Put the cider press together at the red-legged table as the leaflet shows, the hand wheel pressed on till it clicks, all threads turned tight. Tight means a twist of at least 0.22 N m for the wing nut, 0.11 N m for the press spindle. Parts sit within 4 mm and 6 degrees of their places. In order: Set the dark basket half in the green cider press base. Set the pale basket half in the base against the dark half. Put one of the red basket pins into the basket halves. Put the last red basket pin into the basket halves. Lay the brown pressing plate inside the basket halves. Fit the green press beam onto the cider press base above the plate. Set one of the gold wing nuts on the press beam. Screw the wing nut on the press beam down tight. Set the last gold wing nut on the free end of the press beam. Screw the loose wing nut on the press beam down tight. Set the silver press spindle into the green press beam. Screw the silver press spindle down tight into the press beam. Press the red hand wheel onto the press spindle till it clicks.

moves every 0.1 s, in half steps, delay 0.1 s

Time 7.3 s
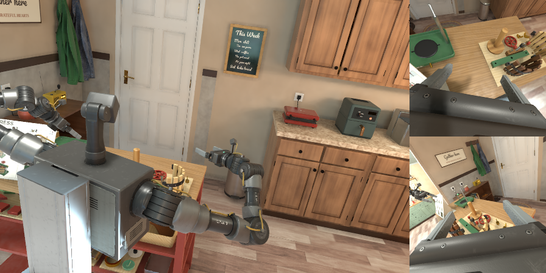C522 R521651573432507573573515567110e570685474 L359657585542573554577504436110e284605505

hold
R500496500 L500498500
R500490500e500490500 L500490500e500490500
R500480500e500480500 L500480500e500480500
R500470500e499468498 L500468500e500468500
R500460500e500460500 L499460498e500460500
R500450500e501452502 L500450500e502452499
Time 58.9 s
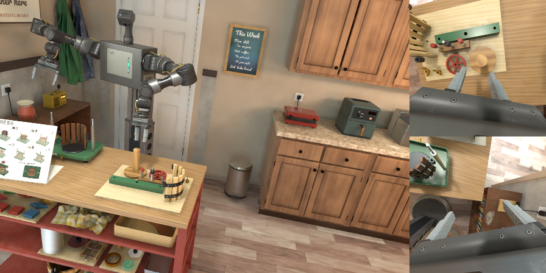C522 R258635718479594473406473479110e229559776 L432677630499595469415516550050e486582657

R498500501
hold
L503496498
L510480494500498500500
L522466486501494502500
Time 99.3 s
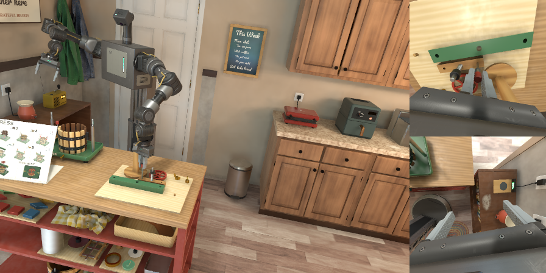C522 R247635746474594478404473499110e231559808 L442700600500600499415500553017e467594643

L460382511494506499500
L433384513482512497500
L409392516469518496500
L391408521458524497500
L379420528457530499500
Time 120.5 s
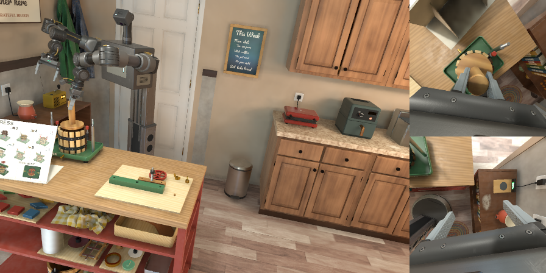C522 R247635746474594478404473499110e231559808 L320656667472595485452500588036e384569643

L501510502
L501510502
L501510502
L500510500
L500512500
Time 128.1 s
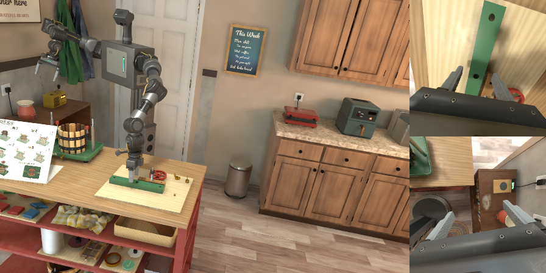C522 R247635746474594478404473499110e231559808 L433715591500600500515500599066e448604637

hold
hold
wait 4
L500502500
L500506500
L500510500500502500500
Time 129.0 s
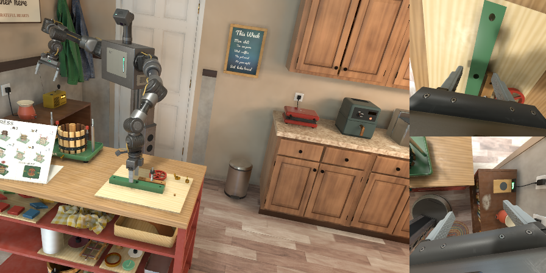C522 R247635746474594478404473499110e231559808 L433715591500600500515500599066e448605637

L498512501
L498512501
L498514501501500502500
L500512500
L500512500
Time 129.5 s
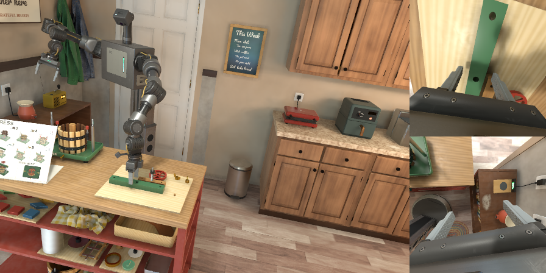C522 R247635746474594478404473499110e231559808 L433718591500600500516500599066e446607637

L500512500
L500514500
L500512500
L500512500
L498512501
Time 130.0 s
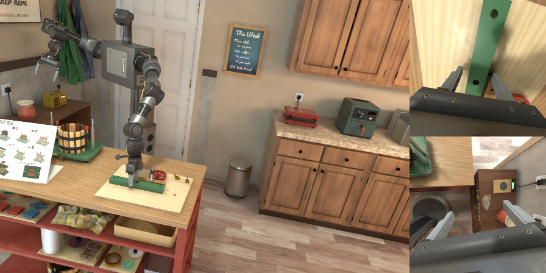C522 R247635746474594478404473499110e231559808 L433721591500600500516500599066e444610637

L499512503
L500512500
L500512500
L500512500
L500508500
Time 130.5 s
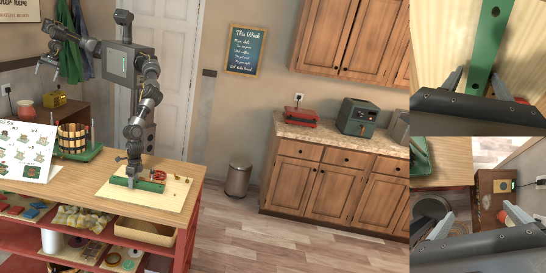C522 R247635746474594478404473499110e231559808 L433724591500600500516500599066e443612638

hold
L500500500
L501500502500500500460
L500500500500500500460
L500500500500500500462
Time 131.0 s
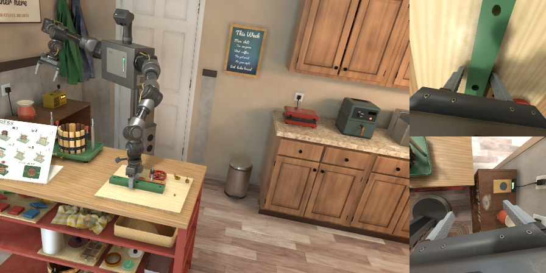C522 R247635746474594478404473499110e231559808 L433725591500600500516500599053e442613638

hold
hold
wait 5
L500482500
L498460501
L497430499
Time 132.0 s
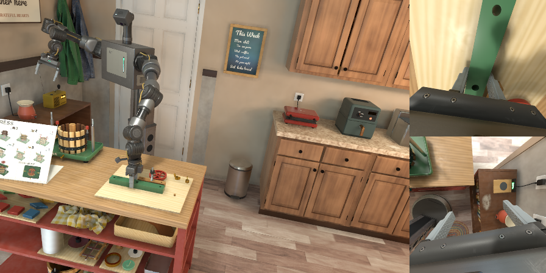C522 R247635746474594478404473499110e231559808 L433725591499600500516500599040e443613638

L493404504
L487384510497500499500
L477374516494500499500
L461372524488500500500
L443374530479500501500
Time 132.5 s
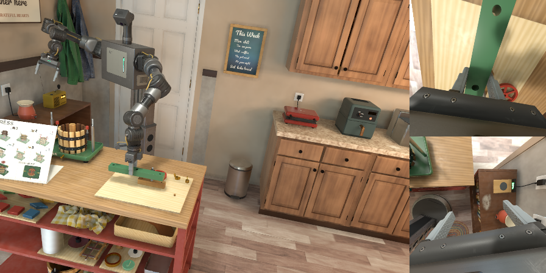C522 R247635745474594478404473499110e231559808 L431703592500600499516501599040e454596638

L427384538466500502500
L415398548458500505500
L400414559463500509500e509470504
L391430567476502510500e475472490
L384446572489502509500e447476479
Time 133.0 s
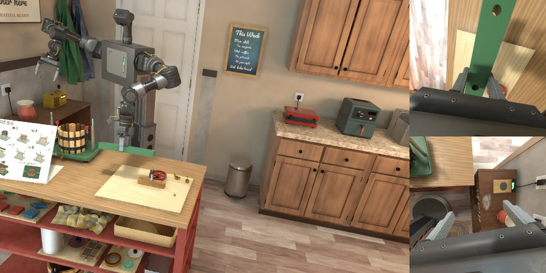C522 R248635745474594478404473499110e231559808 L413678602498596472515528595040e465584642

L382458575499502510500e424476472
L383464577504502510500e412476472
L382466580505502511500e407474475
L382464583505502511500e393474479
L382460583505502509500e391472483
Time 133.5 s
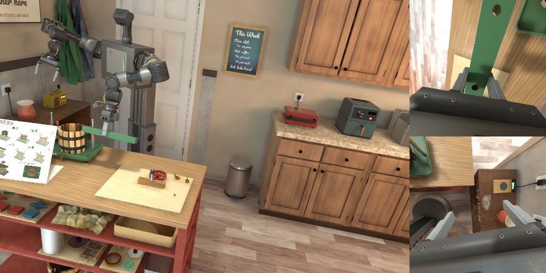C522 R247635745474594479404473499110e231559808 L385668620489595470512532594040e448578636

L383462582505502509500e383472490
L383464582506502510500e381474498
L383466582506502510500e381472505
L385464580508502509500e385472512
L388464581509502506500e385470519
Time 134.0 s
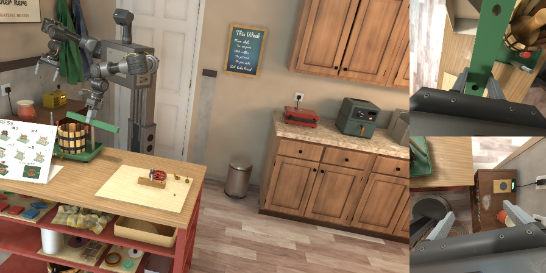C522 R247635745474594478404473499110e231559808 L357661639481595474510528596040e421572634

L390466580513502502500e385474527
L395470581520500490500e378478535
L403476579527500476500e372472548
L415486572528500469500e374464562
L426492562523502472500e385476564
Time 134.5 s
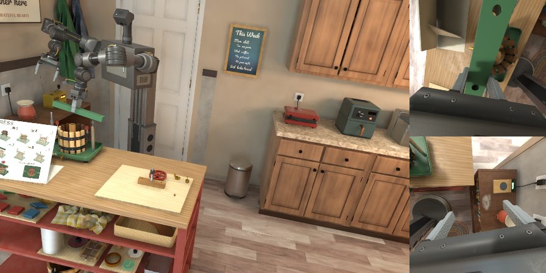C522 R247635746474594478404473499110e231559808 L330655658486598489510513599040e391567641

L445506548514500482500e415500548
L463518532506500491500e445516529
L485526514e471520513
L499524503e488520503
L503514498e496510500
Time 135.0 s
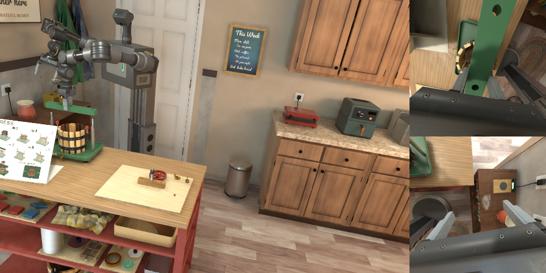C522 R247635746474594478404473499110e231559808 L317658669500600500511500599040e372567651

L503506501e497504502
Le498502501
hold
L501494502
hold
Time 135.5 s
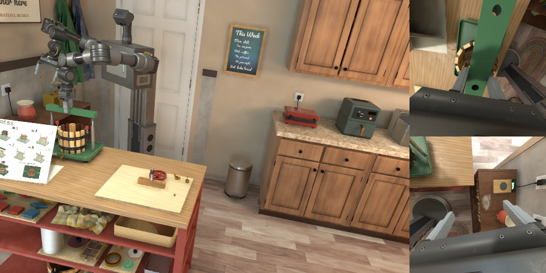C522 R247635746474594478404473499110e231559808 L317661669500600500511500599040e371569651

hold
hold
hold
hold
hold
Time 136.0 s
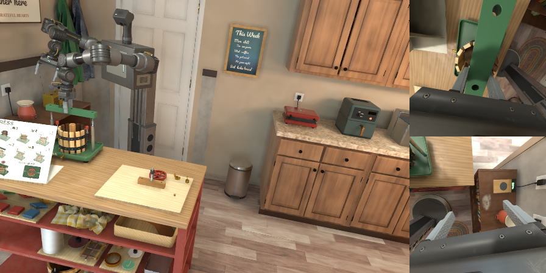C522 R247635745474594478404473499110e231559808 L317661668500600500511500599040e371569651

hold
L504492502
hold
hold
hold
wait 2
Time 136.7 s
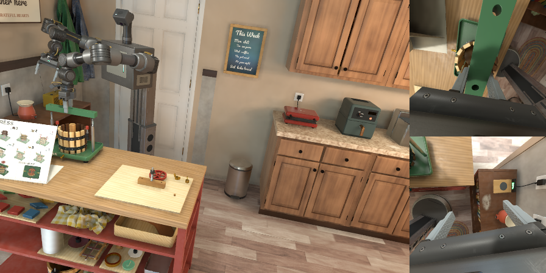C522 R247635746474594478404473499110e231559808 L317661669500600500511500599040e372569650

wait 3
L501496502
L501500502
L501504502
L501506502501498497500
L501506502
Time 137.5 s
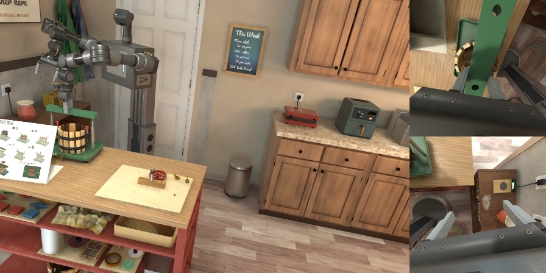C522 R247635746474594478404473499110e231559808 L317662669500600500511500599040e371570650

L501506502499500498500
L501506502
L501506502e497502502
L501508502e497502502
L501508502e497502502
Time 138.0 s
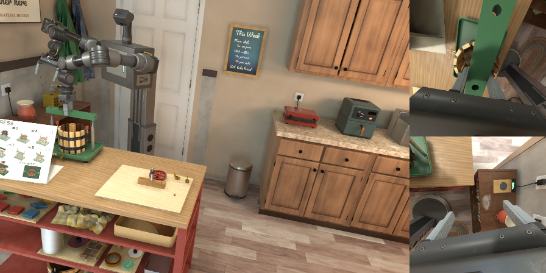C522 R247635746474594478404473499110e231559808 L317665669500600500511500599040e370572651

L501506502e497502502
L501504502e497504502
L501506502e497504502
L501506502
L501506502
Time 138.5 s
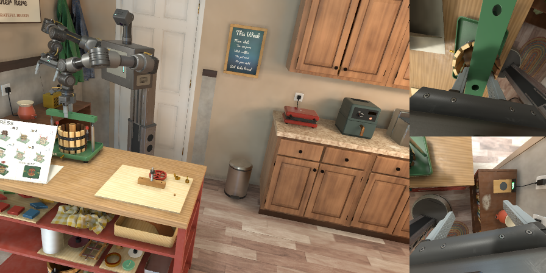C522 R247635746474594478404473499110e231559808 L317669669500600500511500599040e370574651

L501506502
L501508502
L501508502
L501506502
L501506502500498500500
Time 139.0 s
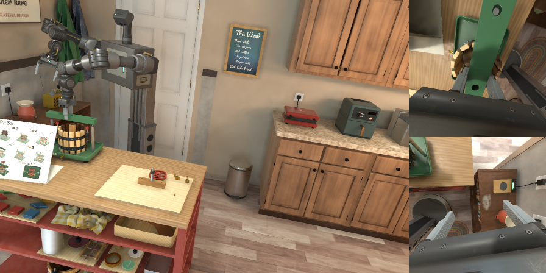C522 R247635746474594478404473499110e231559808 L317672669500600500511500599040e369576651

L501506502
L501506502
L501506502
L501506502
L501506502
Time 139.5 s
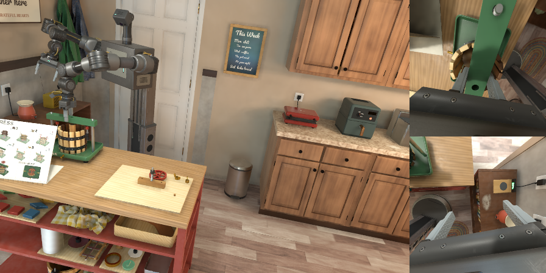C522 R247635745474594478404473499110e231559808 L317675668500600500511500599040e369578651

L501504502
hold
hold
L501494502
hold
hold
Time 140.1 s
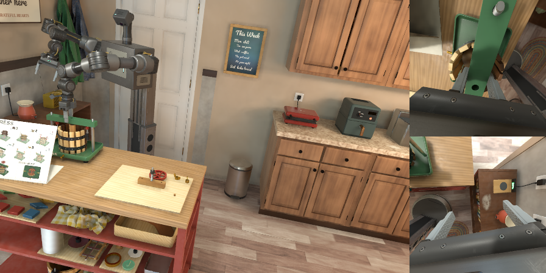C522 R247635746474594478404473499110e231559808 L317676669501600500511500599040e368579651

hold
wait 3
L501502502500500500520
hold
hold
hold
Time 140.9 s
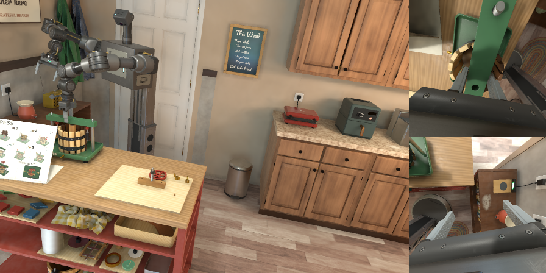C522 R247635746474594478404473499110e231559808 L317676669501600500511500599050e368579651

hold
hold
hold
hold
L501480502
L501458502
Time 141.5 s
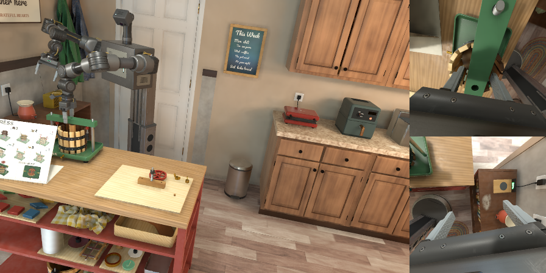C522 R247635746474594478404473499110e231559808 L317676669500600500511500599060e368579651

L502434499
L506424499500498500500
L520408495499496503500
L538404489495490508500e558420483
L569422474488482519500e595422467
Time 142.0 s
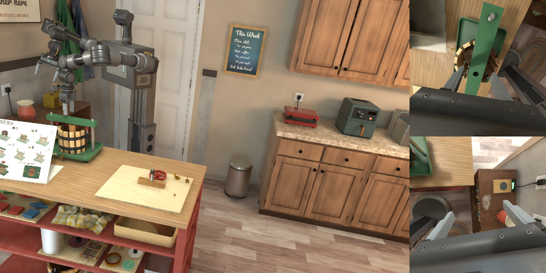C522 R247635746474594478404473499110e231559808 L319661668500600500510500600060e372569650

L596448464481472533500e627442454
L616480459478464537500e639480447
L625506455482458532484e628506456
L629530458491454520500e612522464
L628542460501450509500
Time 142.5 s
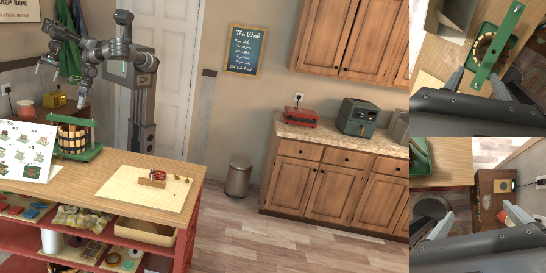C522 R248635746474594478404473499110e231559808 L341650660478596483483514598060e401559640

L631548464504446502500
L632550463506442501500
L634550462506440501500
L636550461505438504500e618542497
L635550463503438505500e622542507
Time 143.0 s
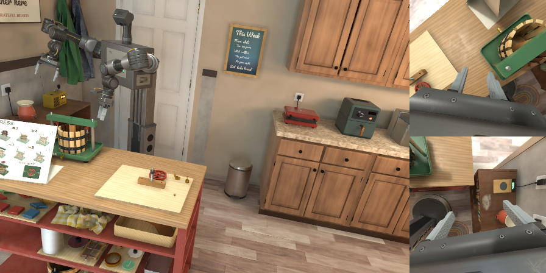C522 R247635746474594478404473499110e231559808 L373662651483595475441510580044e427568635

L632548463503436505500e628544517
L632548463503434505500e636548529
L634550462502434503500e636548541
L633550465500436504500e638556556
L635550463499436506500e636556568
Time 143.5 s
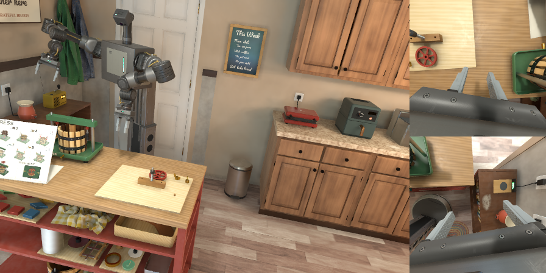C522 R247635746474594478404473499110e231559808 L406674642493596472407504537044e460579640

L635548463499436506500e628554581
L635548463499438506500e614538582
L635548463497440507500
L631548464496442505500
L630550467496446505500
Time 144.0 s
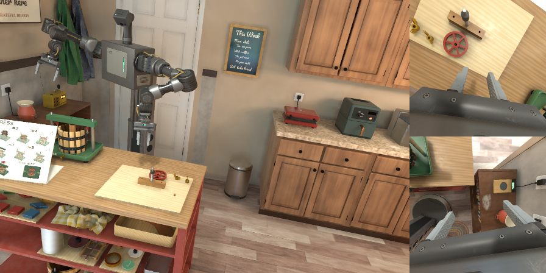C522 R247635746474594478404473499110e231559808 L439686633504596471401499485044e490590659

L630550467499448506500
L631552468511452510500
L621554472523458514500
L610556477533464519500
L596556480535470518500
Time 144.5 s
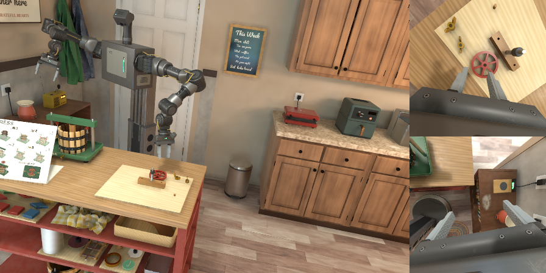C522 R247635746474594478404473499110e231559808 L470699625509598480417496445044e500592671

L578552482527478514500
L559550485515486509500
L534544491507492503500
L518536498e477520481
L503524501500498500500e489516493
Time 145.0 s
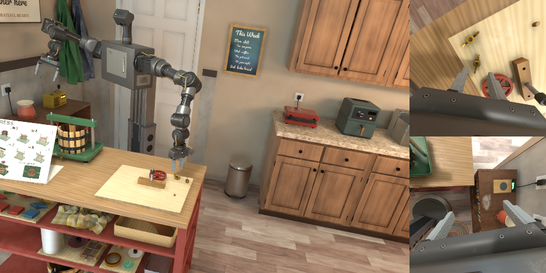C522 R247635745474594478404473499110e231559808 L488712621500600500428500431044e492594662

L501514502
hold
L499502498
hold
hold
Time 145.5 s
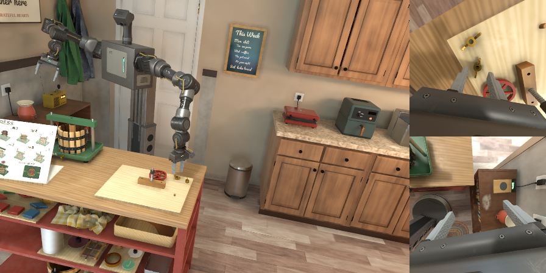C522 R247635746474594478404473499110e231559808 L489716621499600501428500430044e491597660

hold
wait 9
L500504500
L500508500
L500512500
L500512500499500498500
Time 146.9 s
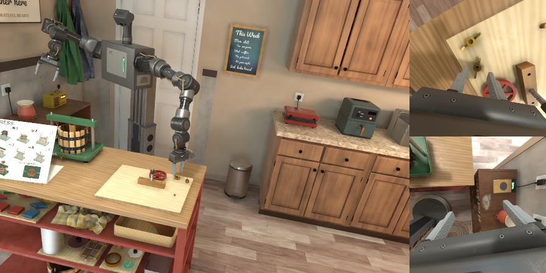C522 R247635746474594478404473499110e231559808 L489716621499600500428500430044e490597660

L500512500
L503512501
L503512501
L501512502
L499512498
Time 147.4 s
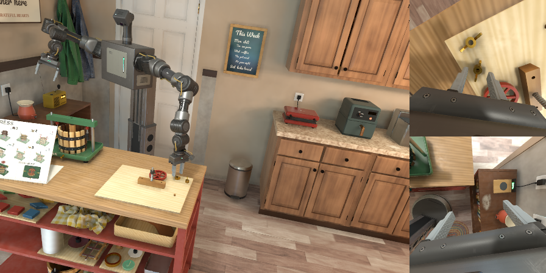C522 R247635746474594478404473499110e231559808 L489719621500600500428500430044e489599659

L500512500
L500512500
L500512500
L500512500
L500512500
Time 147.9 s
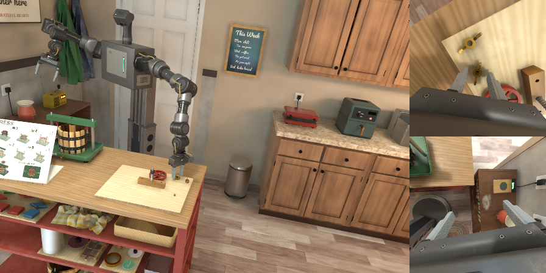C522 R247635746474594478404473499110e231559808 L489723621500600500428500430044e487601658

L500512500
L500510500
hold
hold
L500498500498500501460
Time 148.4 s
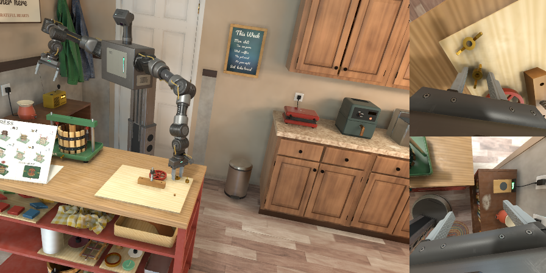C522 R247635746474594478404473499110e231559808 L489725621500600500428500430044e486603657

L500498500498500501460
L500500500500500500460
L500500500
hold
hold
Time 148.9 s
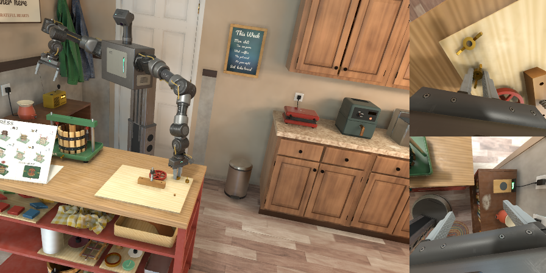C522 R247635746474594478404473499110e231559808 L489725621500600500428500430021e486603657

L500482500
L498462501
L490438504499502498500
L476426508497504499500
L452416511490506495500
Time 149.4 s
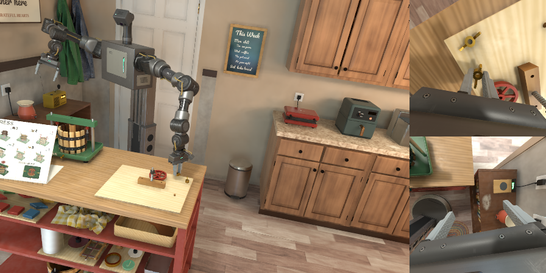C522 R247635746474594478404473499110e231559808 L488717621501600499428500431021e489598659

L431416514481510488500
L407418517469516484500
L391426518461522482500
L378434524468524487500
L371444528481526493500
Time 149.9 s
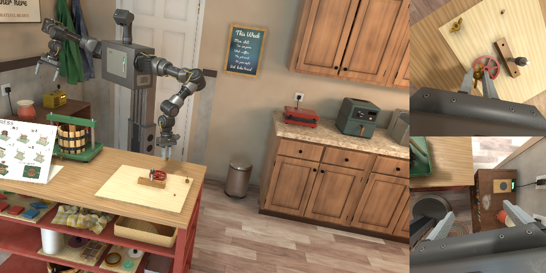C522 R247635746474594478404473499110e231559808 L468697625510597476420494441021e499590670

L367452528494530499500
L364458530500534500500
L363460533503534501500
L364458535503536501500e420508425
L364458535503538501500e405502422
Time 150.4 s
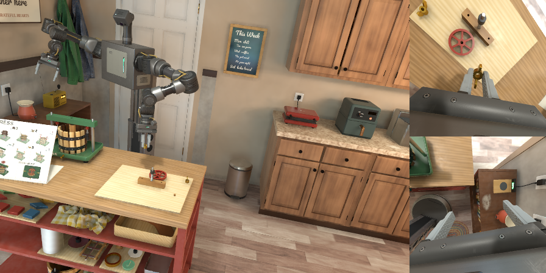C522 R247635746474594478404473499110e231559808 L436686632504595470407492464021e490592659

L364456535501538502500e392494424
L365460537503538501500e377478423
L365458537501540502500e363450427
L366456534500542500500e349428438
L367456535500542500500e349428454
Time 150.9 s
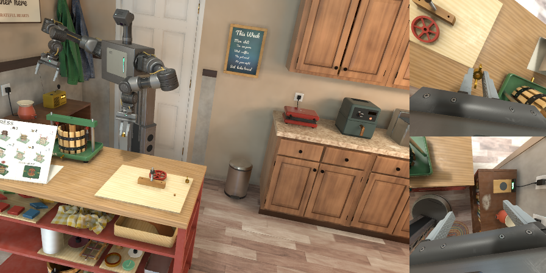C522 R247635746474594478404473499110e231559808 L403675641493595471400492496021e463589641

L367456535500540500500e359442470
L368456537501540502500e368454485
L367456535501542502500
L367456535500542500500
L367456535498540501500
